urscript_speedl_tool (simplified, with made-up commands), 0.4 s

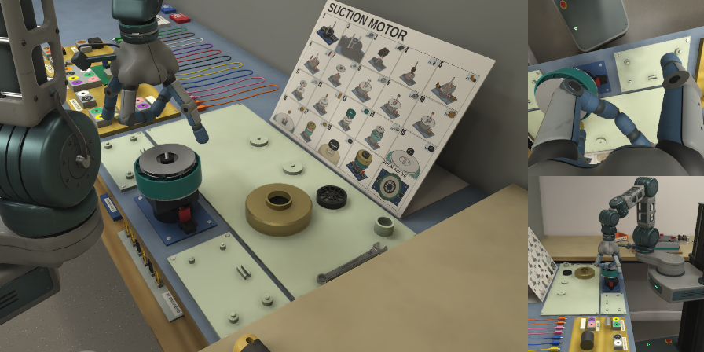R -194 420 744, 0 100 0, 40 0 92, 2, tips 0 -10 127, 101 0 154, 0 11 127, -99 0 155. Base. Camera 1349, 1 58 81, 100 -1 0

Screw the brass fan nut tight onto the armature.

speedl(in_tool([-0.110, -0.105, -0.012, 0.02, 0.01, -0.31]), a=5)
rq_move(255)
set_thumb([0.000, 0.000, 0.000])
set_index([-0.004, 0.000, 0.002])
set_middle([0.000, 0.000, 0.000])
set_ring([0.000, 0.000, 0.000])
set_base([0.000, 0.000, 0.000])
